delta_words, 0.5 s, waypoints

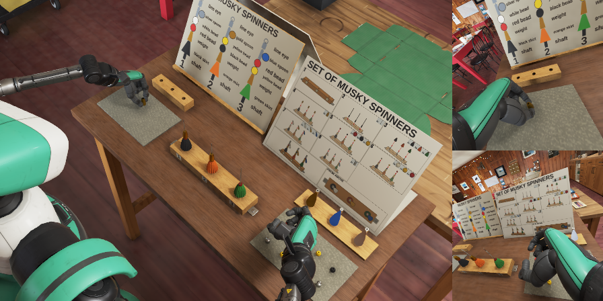R 135 1026 581, -47 58 67, 81 -1 58, 11, tips 18 28 106, 18 65 107, 6 43 74, -10 40 66, -22 39 60. L -254 1146 1063, 26 95 -16, -52 -1 -86, 2, tips 15 -34 124, 16 -59 125, 7 -44 65, -10 -41 58, -22 -41 53. Base. Camera 1181, 0 80 60, 100 -1 0

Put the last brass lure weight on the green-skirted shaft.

R right 0 close 1t500500500i500499500m500500500r500500501l501500501 L right 32 up 82 near 36 cw 1 close 2t501491497i501509497m500500498r500499498l500499498 B500500500
